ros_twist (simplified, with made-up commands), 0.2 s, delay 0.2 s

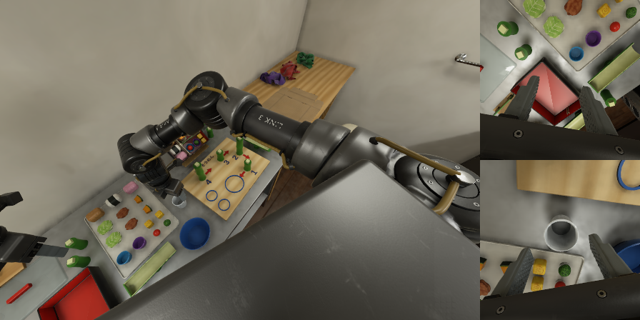R 462 76 97, 0 0 -100, -70 -71 0, 74. L 380 360 255, 0 0 -100, -57 -82 0, 54. Base. Camera 113 -34 710, 50 -28 -82, -49 -87 0

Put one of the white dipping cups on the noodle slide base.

right_twist: {linear: {x: 0.001, y: 0.001, z: -0.092}, angular: {x: -0.01, y: 0.01, z: 0.04}}
right_gripper: {position: 0.074}
left_twist: {linear: {x: 0.000, y: 0.000, z: 0.000}, angular: {x: 0.00, y: 0.00, z: 0.00}}
left_gripper: {position: 0.054}
cmd_vel: {linear: {x: 0.000, y: 0.000}, angular: {z: 0.00}}
